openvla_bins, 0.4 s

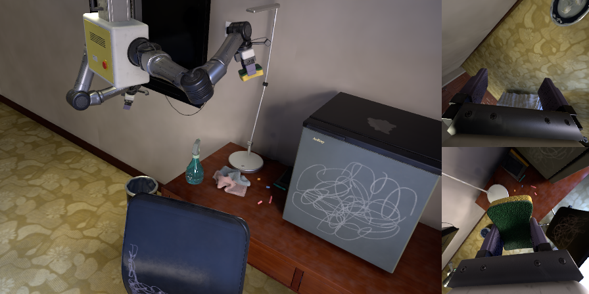R 122 -332 1523, 26 78 57, 26 51 -82, 48. L -581 -286 2200, -40 49 77, 6 85 -52, 94. Base. Camera 1867, 8 -85 -51

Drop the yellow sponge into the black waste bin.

128 128 128 128 128 128 122 128 128 128 128 128 128 255 106 222 134
